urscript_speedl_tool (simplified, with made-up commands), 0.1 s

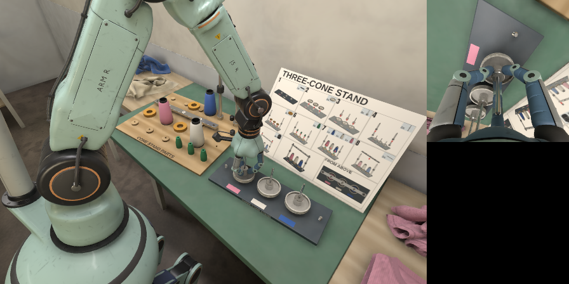R 91 564 505, 0 100 0, 69 0 73, 17, tips 0 -17 147, 15 8 147, -14 7 146. Base. Camera 1397, -1 66 75, 100 1 0

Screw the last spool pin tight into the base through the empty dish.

speedl(in_tool([-0.003, 0.007, 0.000, 0.01, 0.00, 2.14]), a=5)
rq_move(250)
set_thumb([0.000, 0.000, 0.000])
set_index([0.000, 0.000, 0.000])
set_middle([0.000, 0.000, 0.000])
set_base([0.000, 0.000, 0.00])
